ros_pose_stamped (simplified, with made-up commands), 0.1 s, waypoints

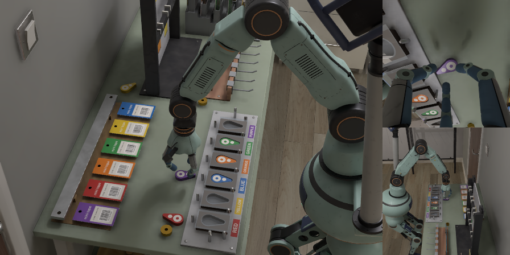R 405 35 848, 0 0 -100, 65 -76 0, 44, tips 0 -30 147, 26 15 147, -26 15 147. Base. Camera 163 1198 2121, 14 -72 -68, -98 -18 0
pose: {position: {x: 0.4047, y: 0.0350, z: 0.8482}, orientation: {x: 0.937, y: 0.349, z: -0.002, w: 0.000}}
gripper: {position: 0.0443}
thumb: {thumb_x: 0.0000, thumb_y: -0.0302, thumb_z: 0.1469}
index: {index_x: 0.0261, index_y: 0.0149, index_z: 0.1466}
middle: {middle_x: -0.0262, middle_y: 0.0148, middle_z: 0.1469}
base: {forward: 0.0000, left: 0.0000, turn_left: 0.000}

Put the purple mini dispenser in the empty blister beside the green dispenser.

pose: {position: {x: 0.4167, y: 0.0340, z: 0.8364}, orientation: {x: 0.934, y: 0.358, z: 0.000, w: 0.001}}
gripper: {position: 0.0442}
thumb: {thumb_x: 0.0000, thumb_y: -0.0303, thumb_z: 0.1469}
index: {index_x: 0.0263, index_y: 0.0149, index_z: 0.1466}
middle: {middle_x: -0.0260, middle_y: 0.0145, middle_z: 0.1468}
base: {forward: 0.0000, left: -0.0003, turn_left: 0.000}
